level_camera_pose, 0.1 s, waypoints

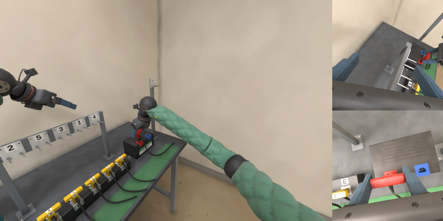R -164 409 663, -36 91 22, 53 1 85, 59. L -452 197 541, 22 62 75, 97 -4 -25, 110. Camera 566, 0 37 93, 100 0 0
R459602416464591522553501585059 L387549385522562575597496475110

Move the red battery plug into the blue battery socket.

R459601416463590523553500585049 L387549385522562576597496475110
